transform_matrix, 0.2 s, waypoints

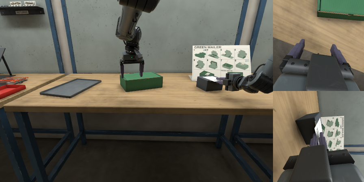R 328 -245 79, 98 -2 -17, 17 0 98, 10. L 354 290 143, 26 0 -97, 0 -100 0, 92. Base. Camera -395 415 323, 92 -18 -34, -20 -98 -2
right matrix: 0.015 0.173 0.985 0.328 1.000 0.001 -0.015 -0.245 -0.003 0.985 -0.173 0.079; gripper: 0.010
left matrix: 0.966 0.000 0.259 0.354 0.001 -1.000 -0.004 0.290 0.259 0.004 -0.966 0.143; gripper: 0.092
base: 0.000 0.000 0.000

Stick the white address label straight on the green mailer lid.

right matrix: 0.016 0.186 0.982 0.328 1.000 -0.011 -0.014 -0.244 0.008 0.983 -0.186 0.080; gripper: 0.007
left matrix: 0.966 0.000 0.259 0.355 0.001 -1.000 -0.004 0.290 0.259 0.004 -0.966 0.143
